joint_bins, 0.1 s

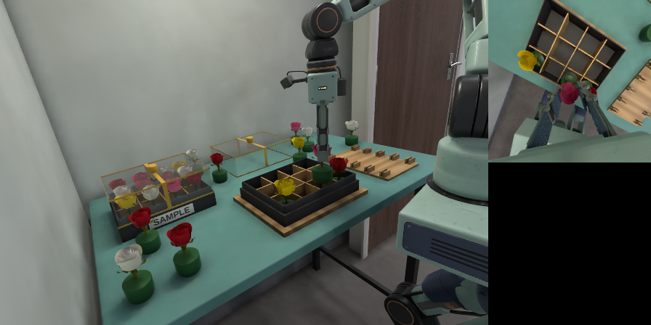R joints 78 41 110 134 -41 68 20, 317 54 144, 0 2 -100, 58 -82 -2, 37. Torso joints 294. Base. Camera -42 590 371, 73 -58 -35, -66 -75 -12

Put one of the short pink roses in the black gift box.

123 128 119 132 123 121 131 67 128 128 128 128
